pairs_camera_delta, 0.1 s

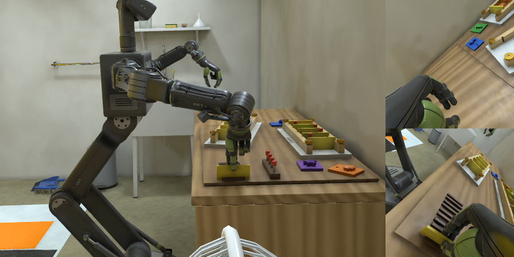R 121 111 1333, 3 98 21, 0 -21 98, 3, tips 15 36 124, 24 54 126, 6 54 125, -10 40 65, -21 39 59. L 100 -219 2270, 2 98 21, -99 0 10, 16, tips 15 -31 124, 24 -62 125, 6 -62 125, -10 -40 66, -21 -39 59. Base. Camera 445, -3 -98 -21

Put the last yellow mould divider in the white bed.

R: position x=-1 y=-13 z=-3 grip=-3 thumb thumb_x=+1 thumb_y=+11 thumb_z=-4 index index_x=-2 index_y=-5 index_z=-2 middle middle_x=-1 middle_y=-4 middle_z=-3 ring ring_x=+0 ring_y=+0 ring_z=-3 little little_x=+1 little_y=+0 little_z=-3 | L: position x=+0 y=+0 z=+0 thumb thumb_x=+0 thumb_y=+0 thumb_z=+0 middle middle_x=+0 middle_y=+1 middle_z=+0 ring ring_x=+0 ring_y=+0 ring_z=+0 little little_x=+0 little_y=+0 little_z=+0 | base forward=+0 left=+0 turn_left=+0.0
